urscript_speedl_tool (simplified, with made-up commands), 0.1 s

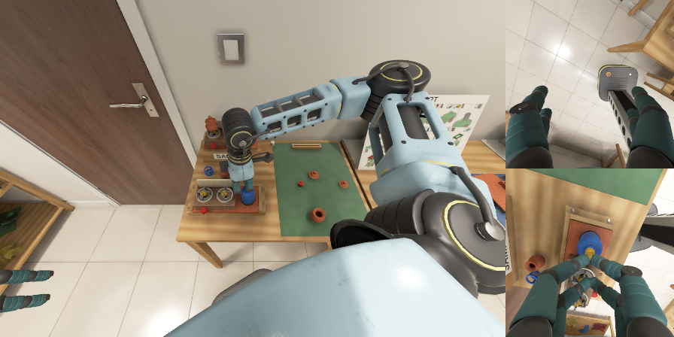R -36 451 277, -3 100 -1, 25 0 -97, 0, tips 19 -7 130, 19 8 131, -19 5 130, -19 -4 130. L -404 335 -19, 0 100 0, 88 0 47, 112, tips 19 66 131, 19 -66 131, -19 -66 131, -19 66 131. Base. Head -28 53. Camera 593, 0 80 61, 100 0 0

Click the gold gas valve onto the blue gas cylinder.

right: speedl(in_tool([0.000, 0.000, 0.000, 0.00, 0.00, 0.00]), a=5)
right: rq_move(255)
right: set_thumb([0.006, -0.115, 0.065])
right: set_index([0.000, 0.175, 0.115])
right: set_middle([0.000, 0.155, 0.110])
right: set_ring([0.000, -0.160, 0.115])
left: speedl(in_tool([0.000, 0.000, 0.000, 0.00, 0.00, 0.00]), a=5)
left: rq_move(0)
left: set_thumb([0.000, 0.000, 0.000])
left: set_index([0.000, 0.000, 0.000])
left: set_middle([0.000, 0.000, 0.000])
left: set_ring([0.000, 0.000, 0.000])
set_base([0.000, 0.000, 0.00])
set_head([0.00, 0.00])
